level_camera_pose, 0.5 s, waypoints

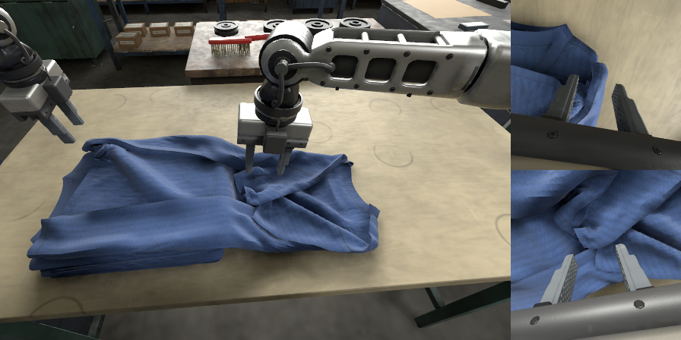R 18 337 305, -10 99 0, 99 10 2, 49. L -386 322 399, 0 99 11, -8 -11 99, 43. Base. Head 0 49. Camera 1254, 0 75 66, 100 0 0
R505584326490599500599510502049 L404581350500599511492489599043 B500500500 E500500

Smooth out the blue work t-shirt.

R504587325495600501584505445049
